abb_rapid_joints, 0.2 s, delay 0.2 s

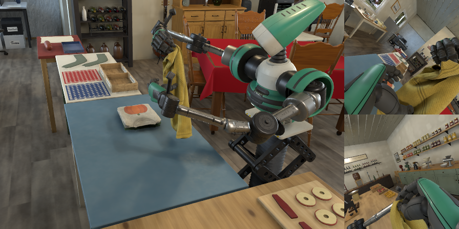R joints -67 124 97 88 161 -49 1, 520 -86 1290, -31 86 -40, 82 46 36, 0, tips 14 47 121, 23 57 125, 4 55 124, -12 51 122, -28 54 109. L joints 81 17 -54 55 139 -72 13, 558 -60 1149, -71 -70 -8, -70 71 0, 68, tips 15 -5 124, 21 -88 125, 4 -88 125, -12 -89 122, -28 -90 109. Torso joints 233. Base. Camera 989 1003 1596, -36 -81 -46, -92 38 4
T_ROB_R: MoveAbsJ [-67.2,123.7,97.4,87.5,160.6,-49.3,1.1], vmax, fine, tool0;
T_ROB_R: g_MoveTo 0.0;
T_ROB_R: Set_thumb [13.6,46.9,121.4];
T_ROB_R: Set_index [23.1,56.7,125.2];
T_ROB_R: Set_middle [4.4,54.9,123.9];
T_ROB_R: Set_ring [-12.1,51.4,121.7];
T_ROB_R: Set_little [-27.8,53.6,109.4];
T_ROB_L: MoveAbsJ [81.1,16.8,-53.7,54.5,139.0,-71.7,13.4], vmax, fine, tool0;
T_ROB_L: g_MoveTo 67.6;
T_ROB_L: Set_thumb [14.9,-5.3,124.3];
T_ROB_L: Set_index [20.9,-87.9,125.3];
T_ROB_L: Set_middle [4.1,-87.9,124.9];
T_ROB_L: Set_ring [-12.4,-88.6,121.6];
T_ROB_L: Set_little [-27.6,-90.4,108.8];
Set_torso [233.5];
Set_base [0.0,0.0,0.0];

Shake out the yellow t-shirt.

T_ROB_R: Set_thumb [21.1,78.4,101.2];
T_ROB_R: Set_index [19.6,34.6,114.8];
T_ROB_R: Set_middle [4.4,46.9,119.8];
T_ROB_R: Set_little [-27.7,53.6,109.4];
T_ROB_L: MoveAbsJ [79.1,18.1,-53.9,61.3,138.0,-67.5,15.7], vmax, fine, tool0;
T_ROB_L: g_MoveTo 68.1;
T_ROB_L: Set_thumb [15.0,-5.0,124.3];
T_ROB_L: Set_index [20.8,-88.1,125.3];
T_ROB_L: Set_middle [4.1,-88.1,124.9];
T_ROB_L: Set_ring [-12.3,-88.5,121.6];
T_ROB_L: Set_little [-27.5,-90.4,109.0];
Set_base [0.1,0.0,0.0];
